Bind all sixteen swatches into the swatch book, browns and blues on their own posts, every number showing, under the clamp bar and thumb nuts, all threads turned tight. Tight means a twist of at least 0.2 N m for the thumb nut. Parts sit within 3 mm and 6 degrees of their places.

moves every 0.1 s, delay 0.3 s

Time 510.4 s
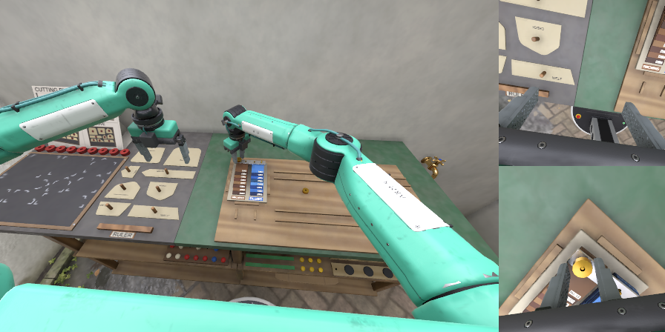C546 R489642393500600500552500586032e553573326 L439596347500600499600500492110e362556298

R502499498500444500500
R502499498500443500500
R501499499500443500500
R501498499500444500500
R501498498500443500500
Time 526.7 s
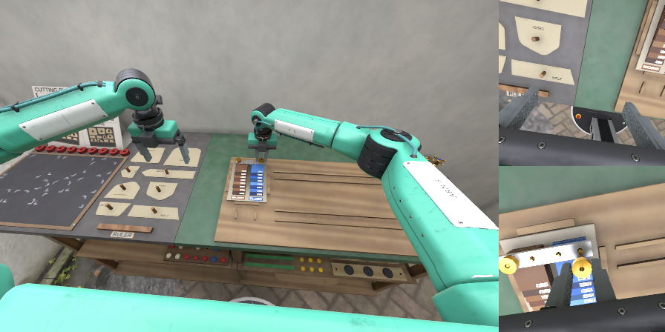C546 R514638389501600500600499494025e583570326 L439596347500600499600500492110e362556298

R502499503
R501499504
R501500505
R501500504
R502500503
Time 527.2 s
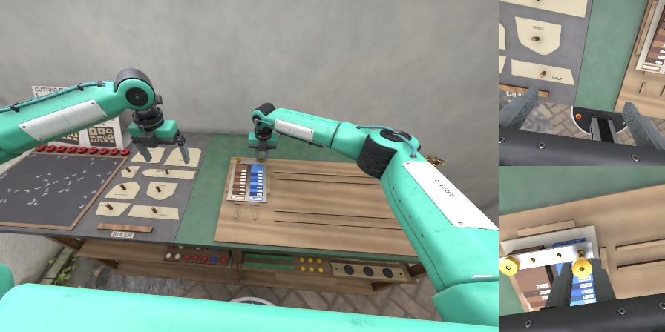C546 R514638390500600500600500494025e582570326 L439596347500600499600500492110e362556298

R501501501
R501503500
R501504499
R501504499
R501503499
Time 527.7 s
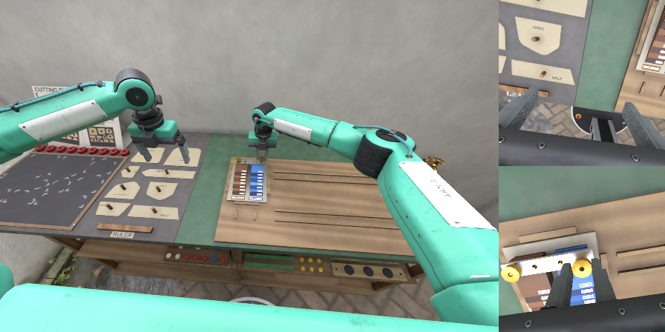C546 R514639392500600500600500493025e580571326 L439596347500600499600500492110e362556298

R501502498
R501501498
R501501499
R500501499
R500502499
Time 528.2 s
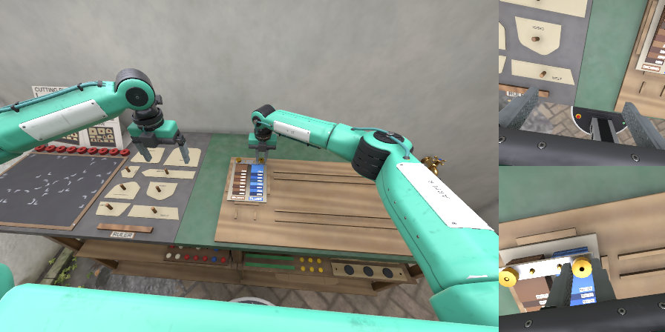C546 R514641392500600500600500493025e580572326 L439596347500600499600500492110e362556298

R500503499
R500504499
R501499499
hold
hold
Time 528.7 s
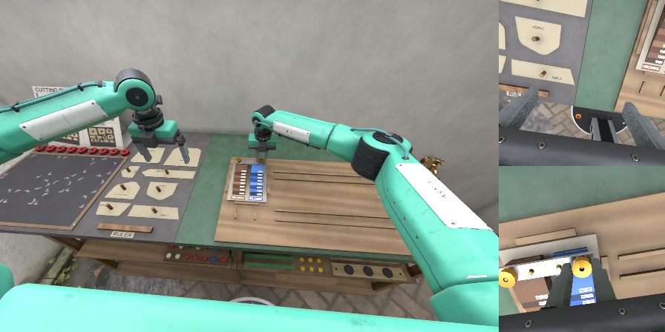C546 R514641392500600500600500493025e580572327 L439596347500600500600500492110e362556299

hold
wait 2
R500499499501522501500
R500499499501544501500
R500499499500553500500
R500499499500554500500
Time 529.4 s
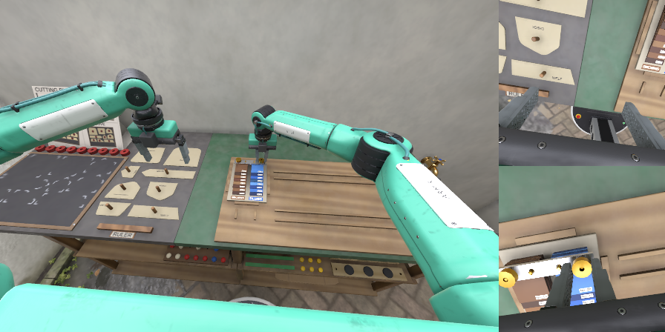C546 R514641392500600500600500491025e580572326 L439596347500600499600500492110e362556298

R500499499500554501500
R500499499500553501500
R500500499500554500500
R500500499501554500500
R500500499501554500500
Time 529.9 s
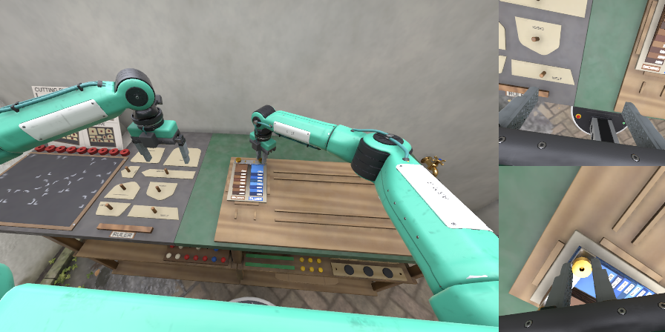C546 R514641392500600500549500413025e580574326 L439596347500600499600500492110e362556298

R500499499500551501500
R500499499500532501500
hold
R500499499500502500500
hold
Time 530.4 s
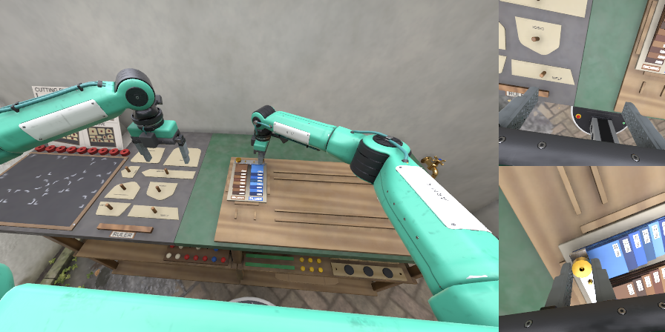C546 R514641392500600500459500409025e580575326 L439596347500600499600500492110e362556298

hold
R500499499500477501510
R500499499500454501507
R501499499500443500500
R501499499500443500500
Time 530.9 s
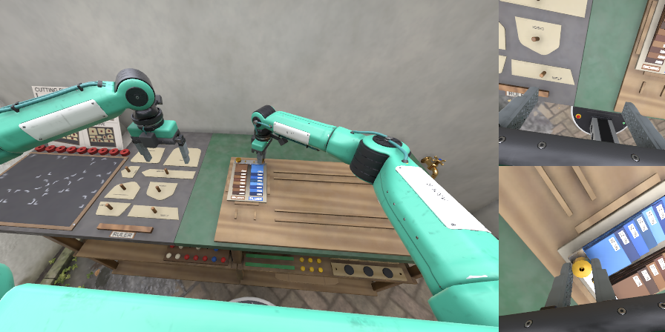C546 R514641392500600500457500410026e580575326 L439596347500600499600500492110e362556298

R501499499500443500500
R501499499501444500500
R501499499501444500500
R501499499500443500500
R501499499500443500500
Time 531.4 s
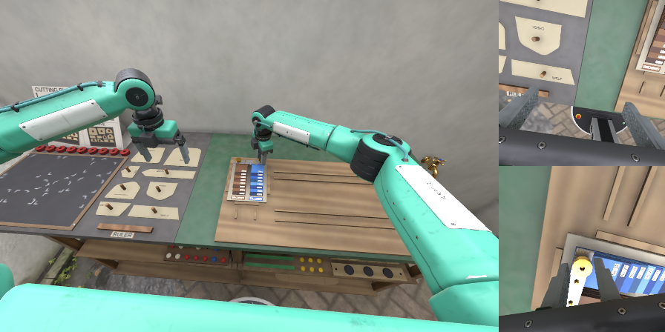C546 R514641392500600500554500416032e580573326 L439596347500600499600500492110e362556298

R501499498500444500500
R501499498500443500500
R501499499500443500500
R501499499500444500500
R501499499500443500500
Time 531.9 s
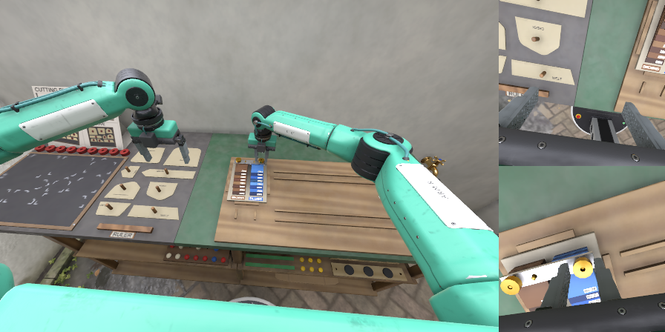C546 R514641392500600500600500503032e580572326 L439596347500600499600500492110e362556298

R501499499500444500500
R501499499500444500500
R501498499500444500500
R501498499500443500500
R501499499500444500500
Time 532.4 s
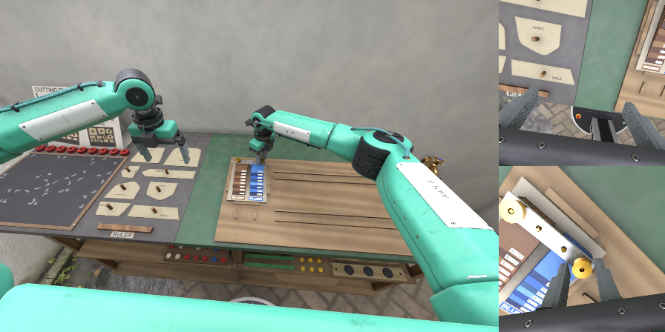C546 R514642392500600500549500587032e580572326 L439596347500600499600500492110e362556298

R501499498500444500500
R501499498500443500500
R501499499499443500500
R501499499499444500500
R500499499500444500500
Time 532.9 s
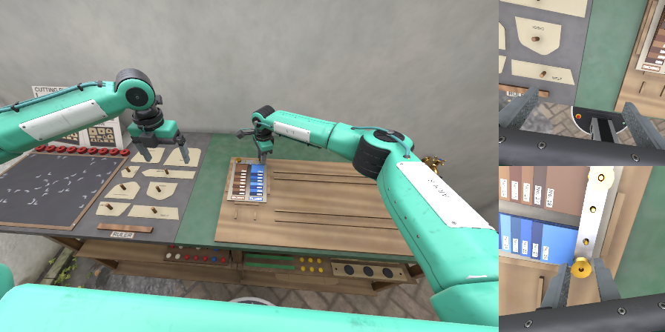C546 R514641392500600501451499587032e580571326 L439596347500600499600500492110e362556298

R501499498500444500500
R501499498500444500500
R501499499500443500500
R501499499500450500480
R501499499500490500500
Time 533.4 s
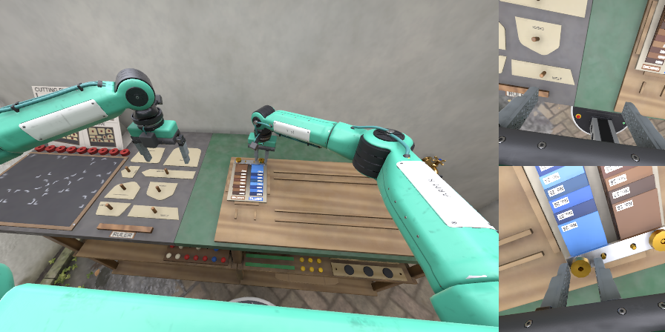C546 R514641392500600500400500503032e580570326 L439596347500600499600500492110e362556298

R501499499500531500500
R501499498500552500500
R500499498500557500500
R500499498500556500500
R500499498500556500500
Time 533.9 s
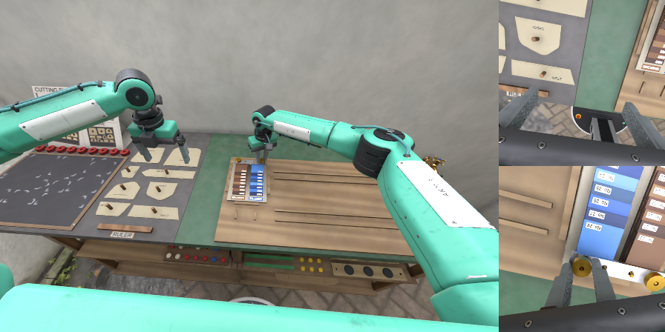C546 R514641392500600500401500484025e580570326 L439596347500600499600500492110e362556298

R500499498500556500500
R500499499500557500500
R500499499500557500500
R500499499501556500500
R500499499501556501500
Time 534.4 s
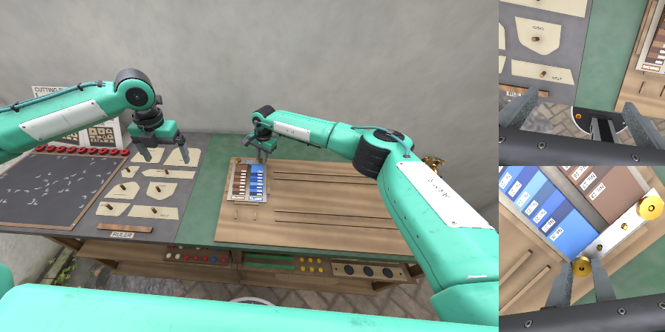C546 R514641392500600500435500576025e580571326 L439596347500600499600500492110e361556298

R500499499501557501500
R500499499501557501500
R500499499500557500500
R500499499500556500500
R500499499501556500500
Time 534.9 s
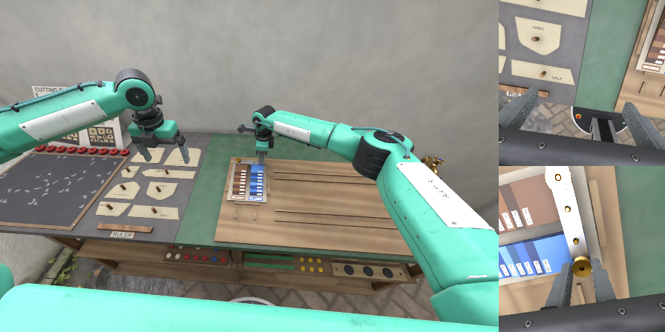C546 R514641392500600500532500595025e580572326 L439596347500600499600500492110e361556298

R500499500501557500500
R500499500501557500500
R500499500501556500500
R500499500500556500500
R500499499500557500500
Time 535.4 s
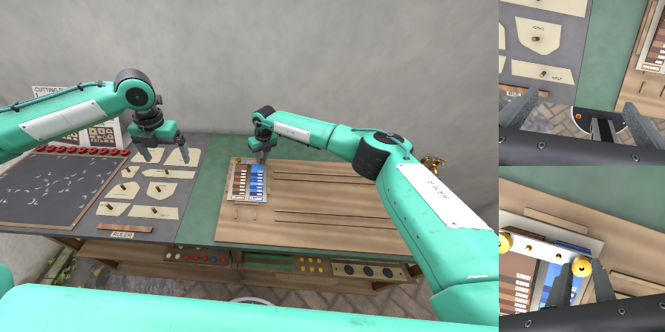C546 R514642392500600500598500522025e580573326 L439596347500600499600500492110e361556298

R501499499501557500500
R501499499501557500500
R501499499500557500500
R501499499500557501500
R501499499500556501500
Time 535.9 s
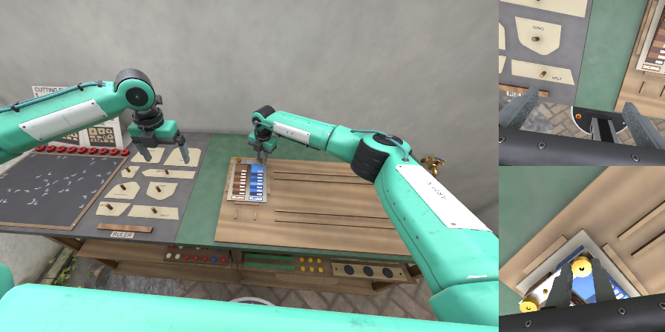C546 R514642392500600500569500428025e580574326 L439596347500600499600500492110e362556298

R501499499500557500500
R501499499500553500500e497500500
R501499499500534500500
R501499499500513500500
hold
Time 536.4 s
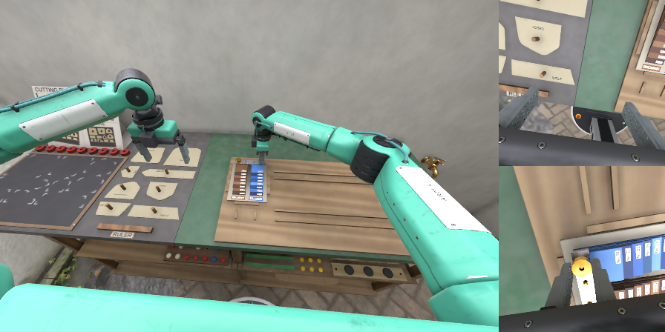C546 R514642392500600500474500403025e580575326 L439596347500600499600500492110e362556298

hold
hold
hold
R502499498
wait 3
R502499498500477500510
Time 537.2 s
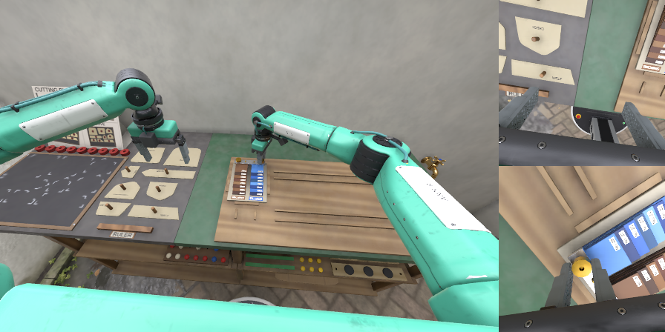C546 R514642392499600500455500411025e581575326 L439596347500600499600500492110e362556298

R502499498500454500507
R501499499500445500500
R501499499500444500500
R500499499500443500500
R501499499501443500500
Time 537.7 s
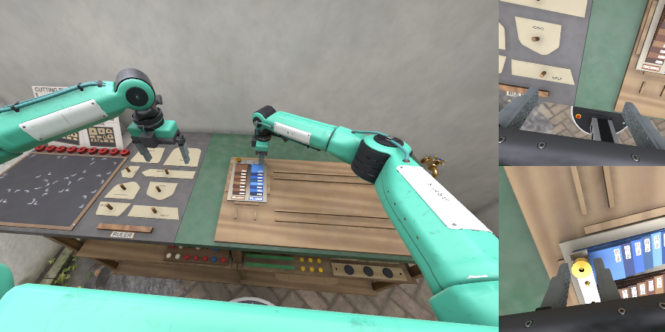C546 R514642392499600500506500400032e580574326 L439596347500600500600500492110e362556298

R501499498501444500500
R502499498500443500500
R501499499500444500500
R500499499500444500500
R500499499500444500500
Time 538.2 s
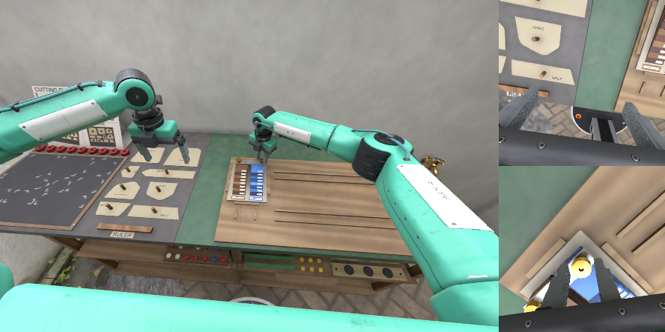C546 R515642392500600500589500454032e581573326 L439596347500600499600500492110e362556298

R501499499500444500500
R501499499500444500500
R501498498500444500500
R501498499500443500500
R501499499500443501500
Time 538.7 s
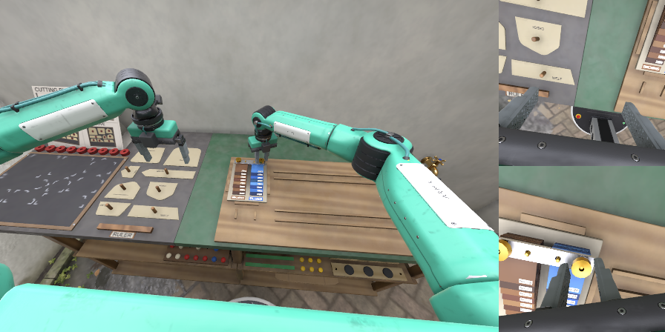C546 R514642392500600500586500551032e580572326 L439596347500600499600500492110e362556298

R501499499500444501500
R501499499500443500500
R501499499500444500500
R501499498500444500500
R501499498500444500500
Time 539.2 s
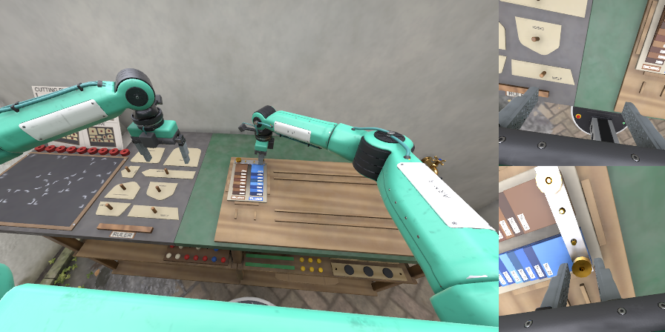C546 R514642392500600500500500600032e580571326 L439596347500600499600500492110e362556298

R501499499500443500500
R501499499500443500500
R501499499500444500500
R501499498500444500500
R501499499500444500500
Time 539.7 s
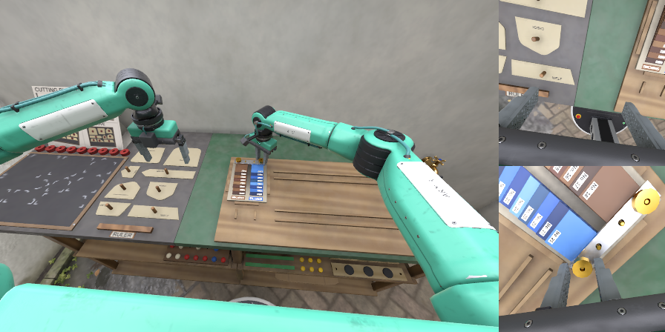C546 R514642392500600500415500552032e580571326 L439596347500600499600500492110e362556298

R501499499500443500500
R500499499500451500480
R500499498500490500500
R501499499500531500500
R501499499500552500500
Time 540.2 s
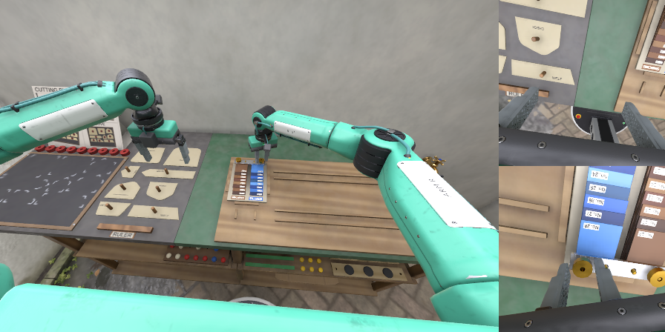C546 R514642392499600500410500457032e580570326 L439596347500600499600500492110e362556298

R501499499500556500500
R501499499500557500500
R501499499500556500500
R501499499500557500500
R501499498500556500500
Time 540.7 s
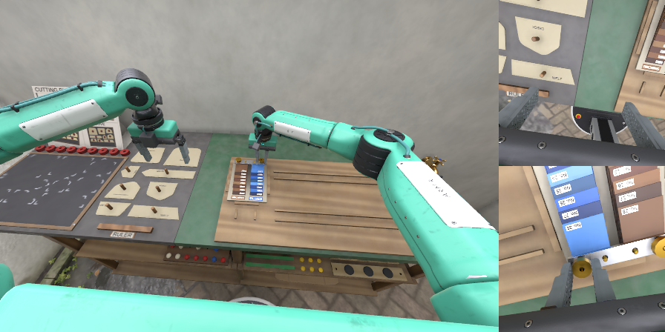C546 R514642392499600500406500535025e580571326 L439596347500600499600500492110e362556298

R502499498500557500500
R501499498500557500500
R501499498500557500500
R501499498500556500500
R501499498500557500500
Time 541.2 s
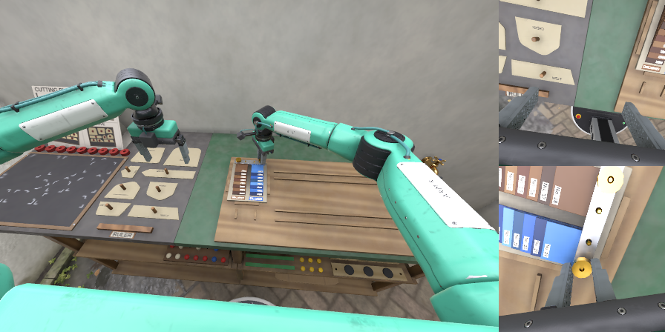C546 R514642392499600500482500598025e581572326 L439596347500600499600500492110e362556298

R501499498500556500500
R502499498500556500500
R502499498500556500500
R501499498500556500500
R501499498500556500500
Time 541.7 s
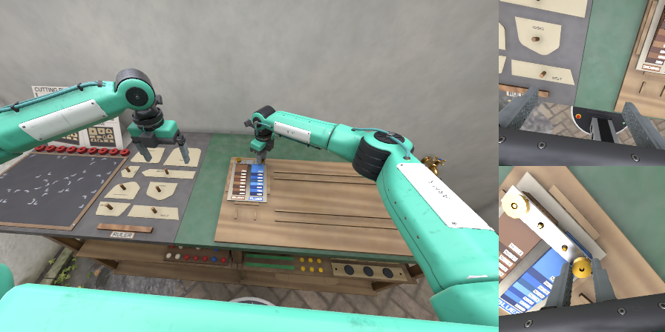C546 R514642392499600500575500566025e581572326 L439596347500600499600500492110e362556298

R501499498500557500500
R501499498500556500500
R501499498500556500500
R501499498500557500500
R501499498500557500500
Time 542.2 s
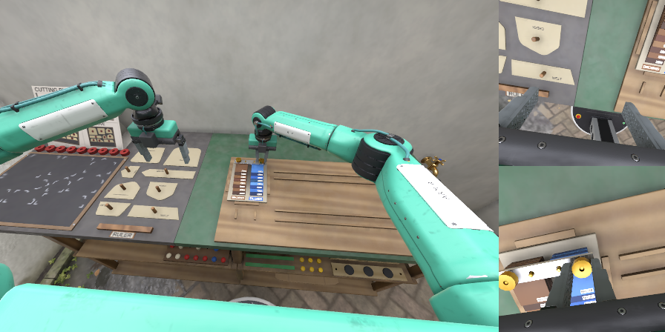C546 R514642392500600500595500470025e581573326 L439596347500600499600500492110e362556298

R501499498500556500500
R501499498500556500500
R501499499500556501500e498499500
R501499499500557501500
R501499499500553500500
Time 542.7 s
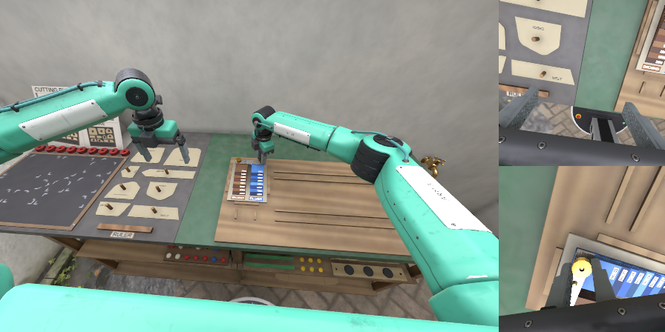C546 R514642392500600500524500403025e581575326 L439596347500600499600500492110e362556298

R501499499500533500500
R501499499500513500500
hold
hold
R501499499500477500510
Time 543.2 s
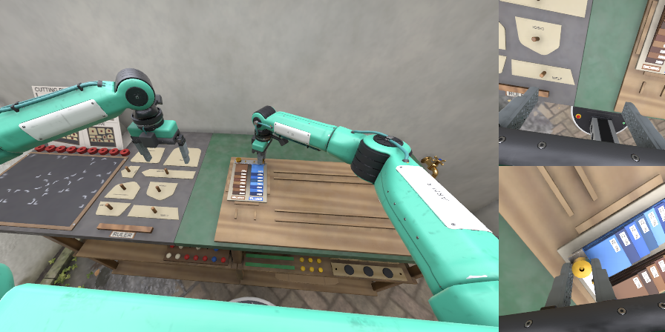C546 R514642392499600500455500411025e581574326 L439596347500600499600500492110e362556298

R501499499500454500507
R501499499500444500500
R501499498500444500500
R501499498500444500500
R501499499500443500500
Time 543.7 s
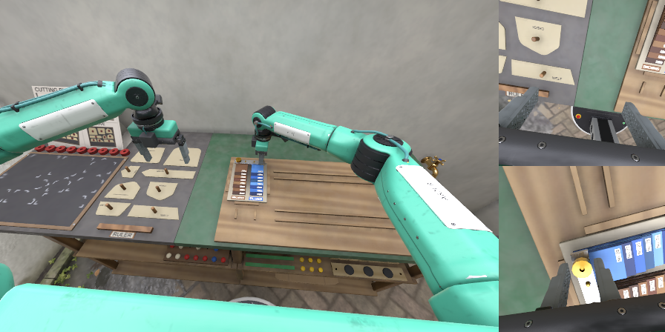C546 R514642392500600500505500400032e580574326 L439596347500600499600500492110e362556298

R501499499500444500500
R500499498500444500500
R500499498500444501500
R501498499500443501500
R501498499501443500500
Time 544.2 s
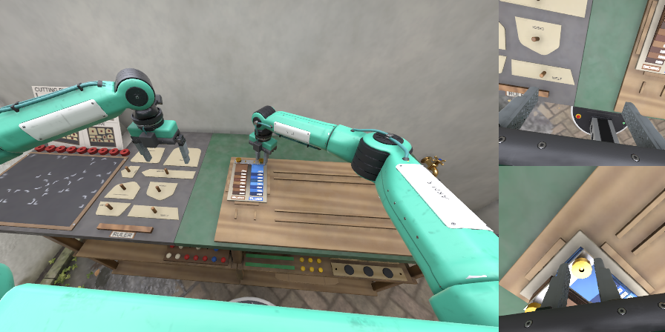C546 R514642392500600500588500452032e580573326 L439596347500600499600500492110e362556298

R501499499501443500500
R501499499500443500500
R501499499500443500500
R501499499500443500500
R501499499500443500500
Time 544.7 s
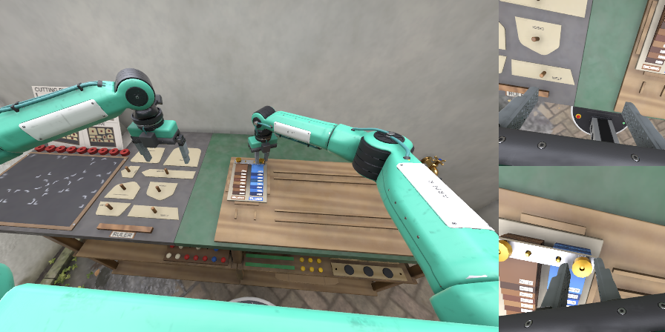C546 R514642392500600500586500551032e580572326 L439596347500600499600500492110e362556298

R501498499500443500500
R501499499500444500500
R501499499500444500500
R501499498500443500500
R500499498500443500500
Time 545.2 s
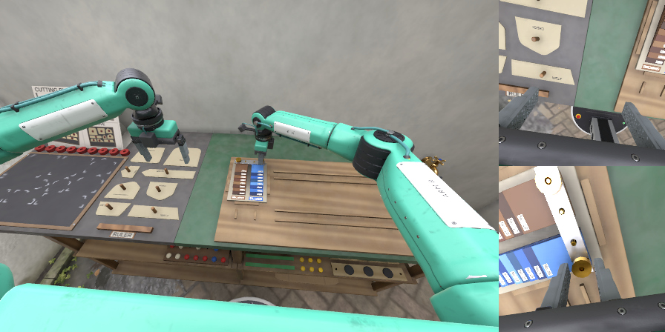C546 R514642392500600500501500600032e580571326 L439596347500600499600500492110e362556298

R501499499500444500500
R501499499500444500500
R501499499500443500500
R501499498500443500500
R501499499500443500500
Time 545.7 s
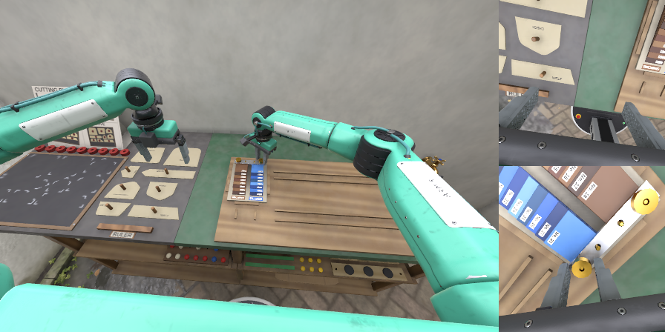C546 R514642392500600500415499552032e581571326 L439596347500600499600500492110e362556298

R501499499500444500500
R501499499500451500480
R501499499500490500500
R501499499500530500500
R501499499500552500500
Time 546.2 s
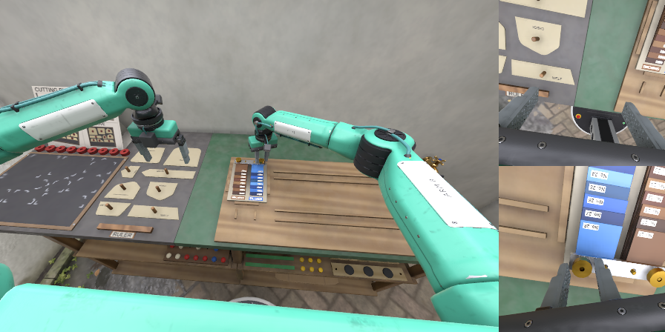C546 R514642392499600500410499457031e581570326 L439596347500600499600500492110e362556298

R501499499500556500500
R501499499500557500500
R501499499500557500500
R501499499500556500500
R501499499500557500500
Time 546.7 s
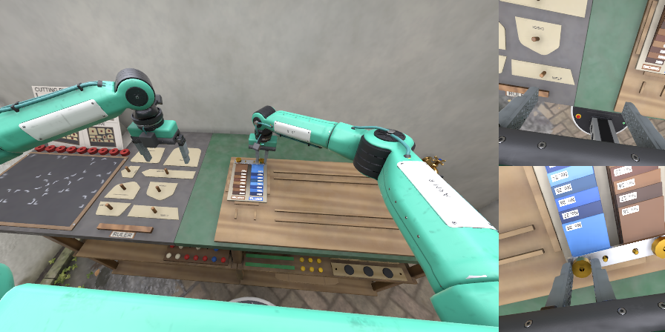C546 R514642392499600500406499535024e580571326 L439596347500600499600500492110e362556298

R501499499500557500500
R501499499500557500500
R501499499500557500500
R501499499500556500500
R501499499500557500500
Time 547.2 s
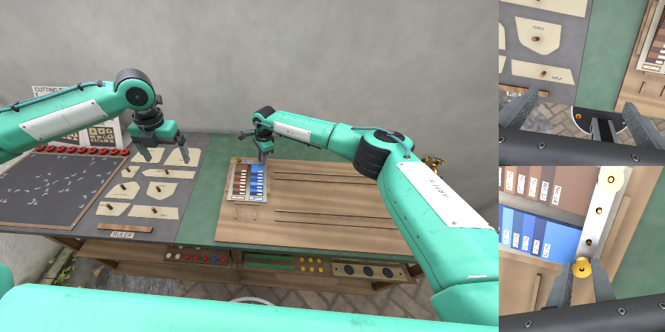C546 R514642392500600500482500598024e580571326 L439596347500600499600500492110e362556298

R501499499500556500500
R501499499500556500500
R501499499500557500500
R501499498501557500500
R501499498501557500500
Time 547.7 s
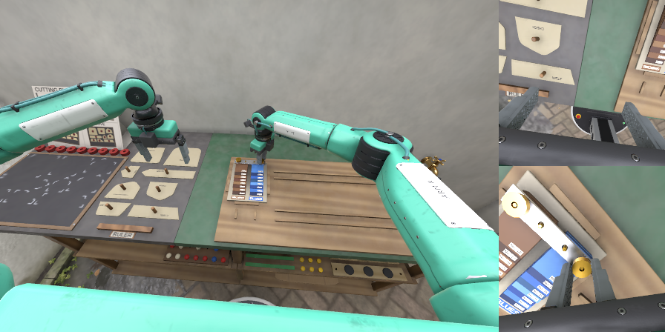C546 R514642392500600500574500567024e580572326 L439596347500600499600500492110e362556298

R501499498500556500500
R501499498500557500500
R501499498500556500500
R501499499500557501500
R501499499500557501500
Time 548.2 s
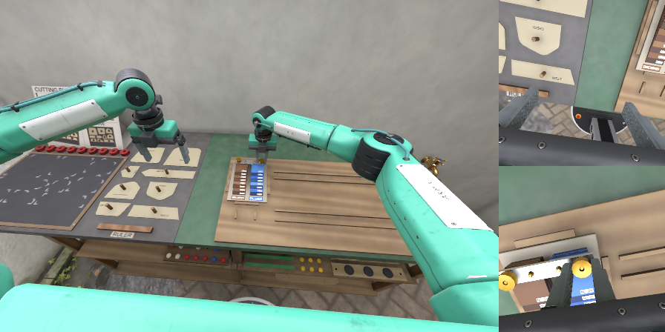C546 R514642392500600500596500471024e581573326 L439596347500600499600500492110e362556298

R501499499500557500500
R501499499500556500500
R501499499500556500500
R501499499500557500500
R501499499500552500500
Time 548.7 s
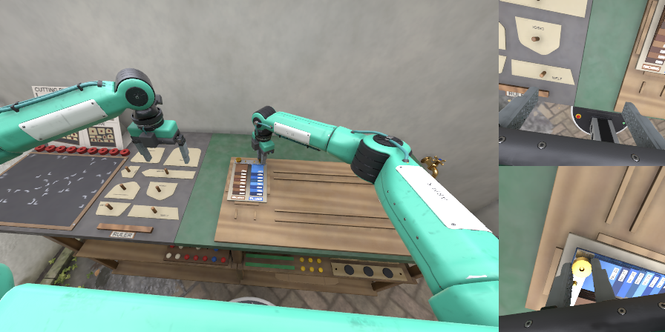C546 R514642392500600500525500403024e580574326 L439596347500600500600500492110e362556298

R501499499500534500500
R501499499500513500500
hold
hold
R501499499500477500510
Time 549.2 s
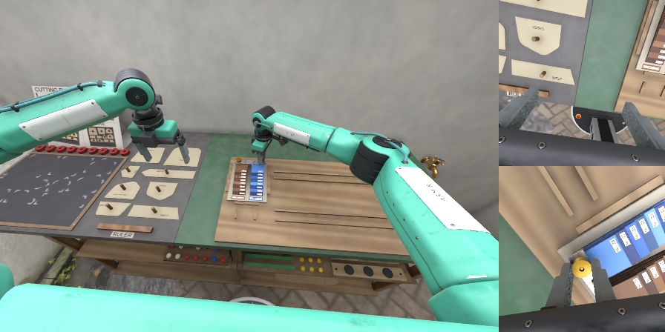C546 R514642392500600500455500411024e580575326 L439596347500600499600500492110e362556298

R501499499500455500508
R501499498500445500500
R501499498500443500500
R501499499500443501500
R500498499500444501500
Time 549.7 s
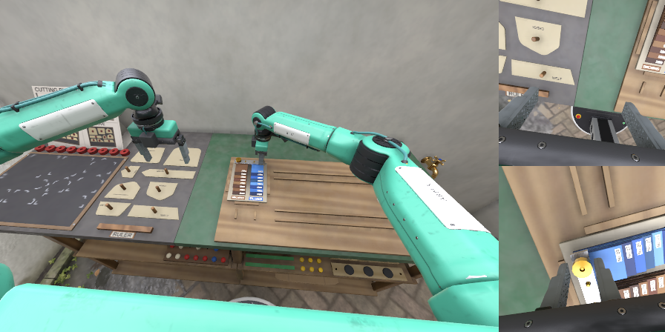C546 R514642392500600500505500400032e580575326 L439596347500600499600500492110e362556298

R501498499500444500500
R501499499501443500500
R501499499501444500500
R501499498500444500500
R501499498500443500500
